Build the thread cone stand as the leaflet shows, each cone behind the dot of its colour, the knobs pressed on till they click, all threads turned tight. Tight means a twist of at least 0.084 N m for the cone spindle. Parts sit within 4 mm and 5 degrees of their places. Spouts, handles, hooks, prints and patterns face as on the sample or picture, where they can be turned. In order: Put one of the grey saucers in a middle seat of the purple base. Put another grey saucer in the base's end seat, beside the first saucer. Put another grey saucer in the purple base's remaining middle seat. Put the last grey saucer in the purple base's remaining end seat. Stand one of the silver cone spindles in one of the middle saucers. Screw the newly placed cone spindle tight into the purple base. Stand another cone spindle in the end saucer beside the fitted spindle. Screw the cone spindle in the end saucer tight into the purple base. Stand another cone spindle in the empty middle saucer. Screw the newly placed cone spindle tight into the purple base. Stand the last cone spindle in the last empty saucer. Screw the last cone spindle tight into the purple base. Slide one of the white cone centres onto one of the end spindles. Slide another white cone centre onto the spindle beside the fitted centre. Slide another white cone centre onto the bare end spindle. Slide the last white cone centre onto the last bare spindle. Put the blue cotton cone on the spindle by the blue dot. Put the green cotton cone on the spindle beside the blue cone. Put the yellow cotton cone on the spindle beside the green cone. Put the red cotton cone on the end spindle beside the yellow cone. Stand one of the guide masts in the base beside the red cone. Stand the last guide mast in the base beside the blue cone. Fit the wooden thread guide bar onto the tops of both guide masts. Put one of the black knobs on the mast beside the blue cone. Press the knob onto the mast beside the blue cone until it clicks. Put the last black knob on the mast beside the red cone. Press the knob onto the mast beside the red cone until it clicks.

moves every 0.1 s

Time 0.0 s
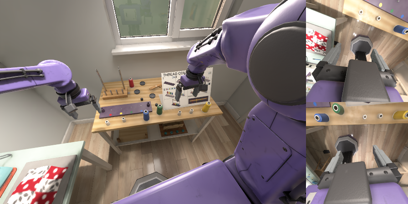C550 R544603339500600500595500532094e535511264 L424607316500600500595500531094e404523240

hold
R500501499
R498504495497500500500e504499503
R494510489493500500500e510498507
R490516480488499501500e518497512
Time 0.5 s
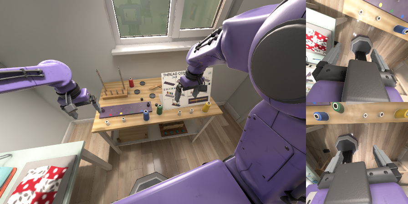C550 R544604338500600497595501531094e536511265 L424607316500600500595500531094e404523240

R486520472484499501500e526497516
R483522465481497500500e535497521
R481521460479496499500e543499525
R480517458479494498500e549502528
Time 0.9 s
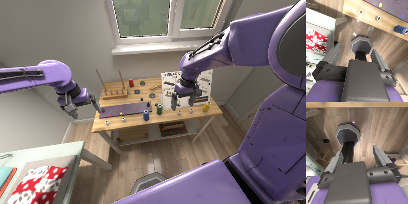C550 R538611327500597477594507533094e546510271 L424607316500600500595500531094e404523240

R481511459481493497500e555507530
R482504464485491496500e559512530
R484497471491490495500e563517530
R486491481498491496500e564523528
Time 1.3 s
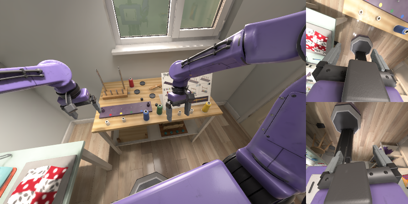C550 R532614315508591459591510540094e565513281 L424607316500600500595500531094e404523240

R489486492504493497500e564528524
R491482503510497499500e561533521
R493479512515500501500e558536516
R495477519519504503500e553537512
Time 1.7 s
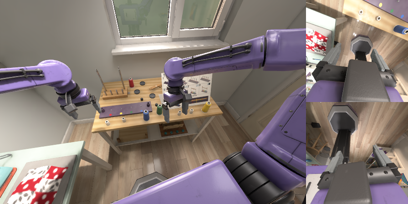C550 R529609313513593466588505546094e586523289 L424607316500600500595500531094e403523240

R497476523520507505500e547537508
R500475525520509506500e540535505
R502477524518510506500e533531502
R503480521515510506500e526525500
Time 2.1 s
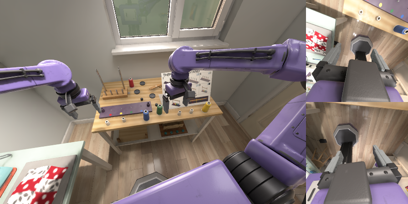C550 R528600322505599490592500539094e600535291 L424606316500600500595500531094e403523240

R503485516511508504500e518518500
R502490510507505503500e511511500
hold
hold
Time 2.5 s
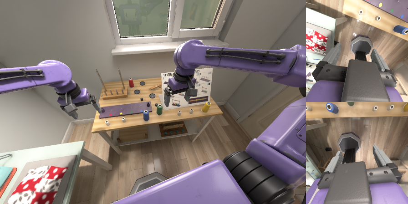C550 R529596326500600500595500532094e605540291 L424607316500600500595500531094e403523240

hold
L503500496
L507500492
L508500490
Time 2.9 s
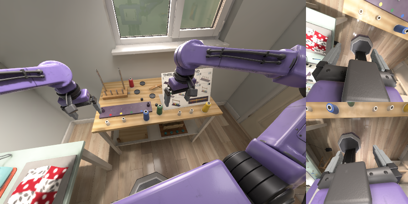C550 R529596326500600500595500532094e605540290 L425607315500600500595500531094e404522239

L507502491
L506512493
L505525494
L504538496
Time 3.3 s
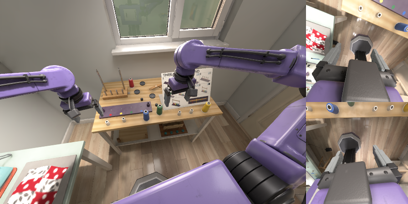C550 R529596326500600500595500532094e605540291 L427610313500600500595500531094e404522239

L503544496e497511515
L502538497e496511514
L502528497
L501515498
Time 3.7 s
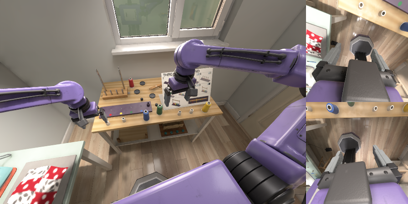C550 R529596326500600500595500532094e605540290 L428623311500600500595500531094e403525243

hold
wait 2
L500500500
hold
B500500498
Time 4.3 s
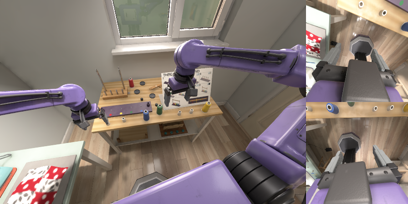C550 R529596326500600500595500532094e605540290 L428625311500600500595500531094e403525244

B500500492
B500500482
B500500472
R502500500500501500500 L502500501 B500500463
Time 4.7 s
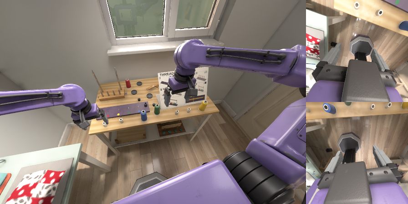C550 R529596326500600500595500532094e605540291 L428625311500600500595500531094e404525244

B500500455
B500500447
B500500441
R501500499 B500500435
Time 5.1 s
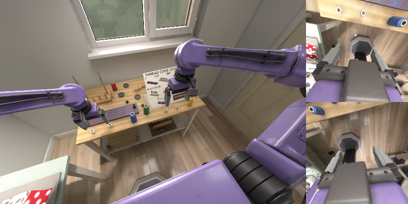C550 R529596326500600500595500531094e605540290 L428625311500600500595500531094e403525244

B500500429
B500500424
L501499500 B500500421
B500500418
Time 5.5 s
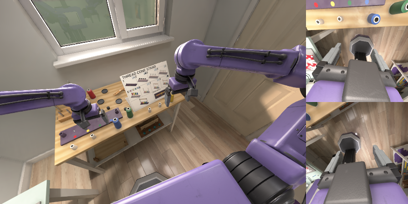C550 R529596326500600500595500531094e605540290 L428625311500600500595500531094e403525244

B500500417
B500500417
L500500500 B500500418
B500500419
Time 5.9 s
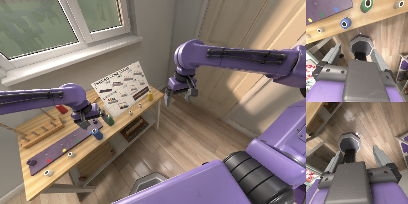C550 R529596326500600500595500531094e607540287 L428625311500600500595500531094e404525247

B500500422
B500500426
B500500432
B500500438
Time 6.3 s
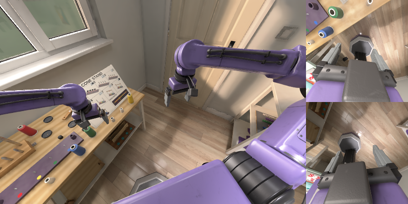C550 R529596326500600500595500531094e605540290 L428625311500600500595500531094e403525244

B500500445
L499500499 B500500452
B500500460
L499500499 B500500469
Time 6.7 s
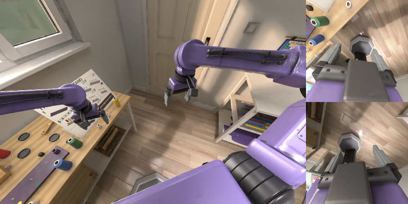C550 R529596326500600500595500531094e605540290 L428625311500600500595500531094e403525244

R499499500 B500500478
L499500499 B500500488
R498500500 B501500496
B507500500
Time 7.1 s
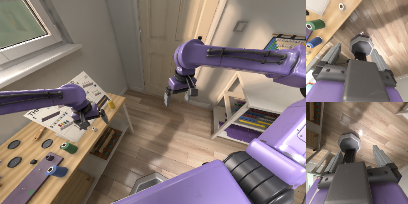C550 R529596326500600500595500531094e605540290 L428625311500600500595500531094e403525244

L499500500 B517500501
B527500500
B536500500
B545500500
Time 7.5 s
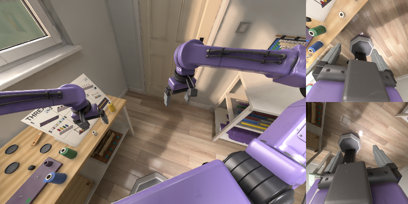C550 R529596326500600500595500531094e605540291 L428624311500600500595500531094e403525245

B553500500
B559500500
B563500500
B567500500
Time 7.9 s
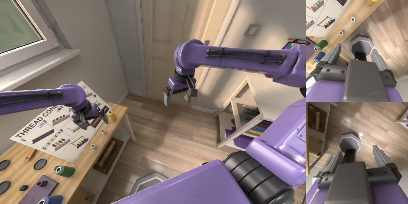C550 R529596326500600500595500531094e605540291 L428624311500600500595500531094e403525245

R500500501 B569500500
B570500500
B569500501
B567500501
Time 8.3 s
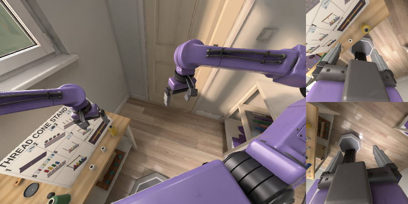C550 R529596326500600500595500531094e605540290 L428625311500600500595500531094e403525244

B562500500
B557500500
B551500500
B544500500
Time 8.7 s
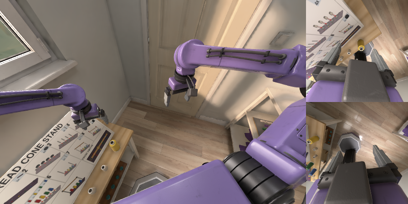C550 R529596326500600500595500531094e605540290 L428625311500600500595500531094e403525244

B535500500
B525500500
B515500500
hold
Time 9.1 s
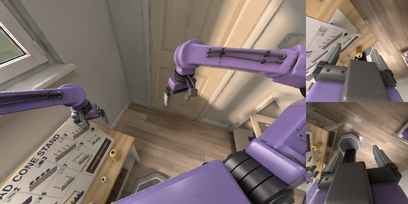C550 R529596326500600500595500531094e605540289 L428625311500600500595500531094e404525243

hold
hold
hold
hold
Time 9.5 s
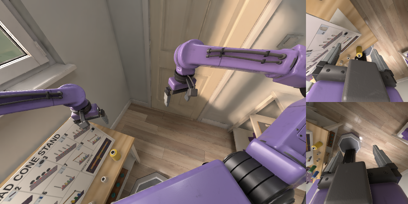C550 R529596326500600500595500531094e605540291 L428624311500600500595500531094e403525245

hold
hold
hold
L496495500500500500482
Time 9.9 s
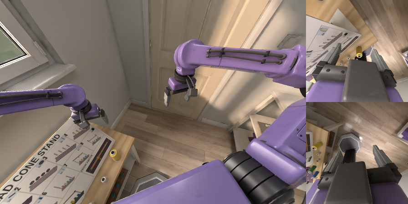C550 R529596326500600500595500531094e605540290 L428625311500600500595500531094e403525244

L491490502
L481480506
L472470508500499500500
L463460510
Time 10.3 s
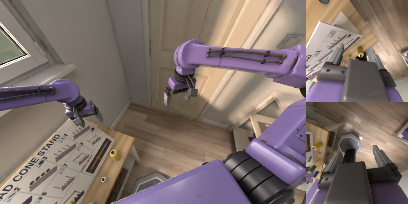C550 R529596326500600500595500531094e605540290 L423619312500600500595500531076e402525241

L458456511500498500500e489500484
L453458513e488504489
L450464514
L452476513500499500500
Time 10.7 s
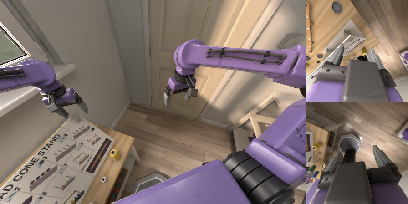C550 R529596326500600500595500531094e605540290 L408605317500600500594500533076e398526237

L459486511
L471494508500499501500
L480498505
L480502505500499501500
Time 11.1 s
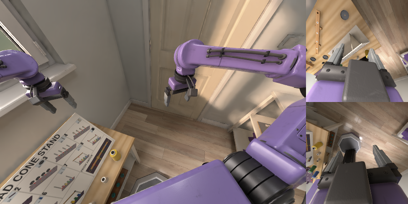C550 R529596326500600500595500531094e605540290 L397601320500600500594500534076e396528238

L474506507
L467520509500499500500
L464535510500499500500e486523514
L467550509e485527516
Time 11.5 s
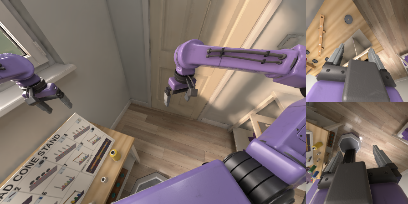C550 R529596326500600500595500531094e605540290 L388605322500600500594500535076e393532241

L474558508e486528517
L479563506e488528517
L482565505501499501500e489529518
L482566505
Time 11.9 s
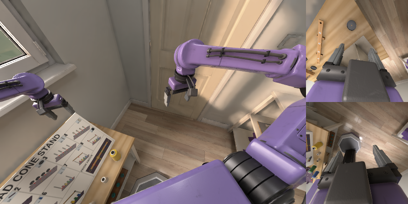C550 R529596326500600500595500531094e605540290 L379624325500600499594500535076e389542247

L482566505
L482566505
L482565505
L484561505
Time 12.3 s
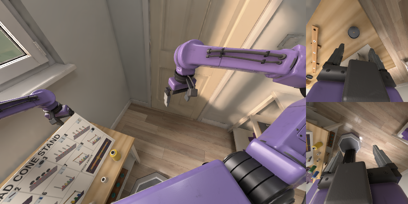C550 R529596326500600500595500531094e605540290 L372649326500600499593500536076e387553254

L486555504501499500500
L489543503e498533512
L492530503
L496516502
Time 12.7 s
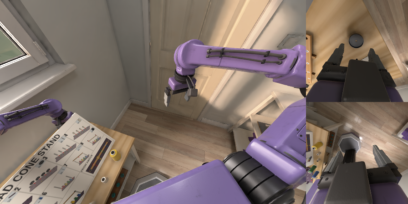C550 R529596326500600500595500531094e605540290 L368665327500600500593500537076e387565259

hold
hold
hold
hold
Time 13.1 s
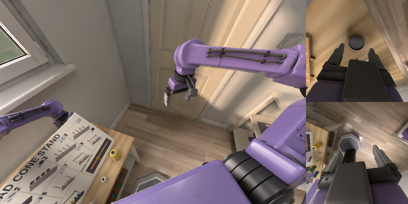C550 R529596326500600500595500531094e605540290 L368666328500600500593500537076e387566260

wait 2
L500505500
L499511500
L499521500499501500500
L499528501
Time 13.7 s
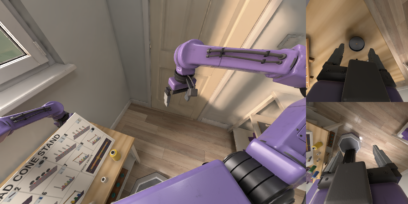C550 R529596326500600500595500531094e605540290 L367669328500600500593500537076e387568261

L500528500
L500522500
L500512500
hold
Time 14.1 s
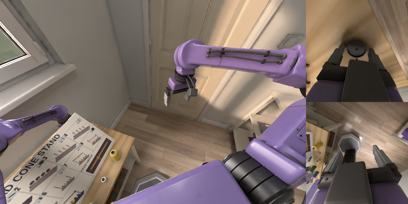C550 R529596326500600500595500531094e605540290 L367677328500600499593500536076e388574263

hold
hold
L500500500500500500477
hold
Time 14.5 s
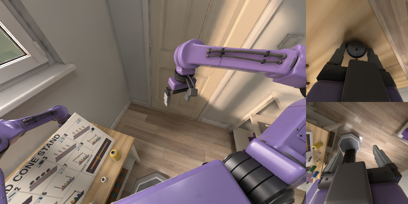C550 R529596326500600500595500531094e605540290 L367678328500600499593500536057e388574263

hold
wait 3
L500494500
L500485500
L500470500
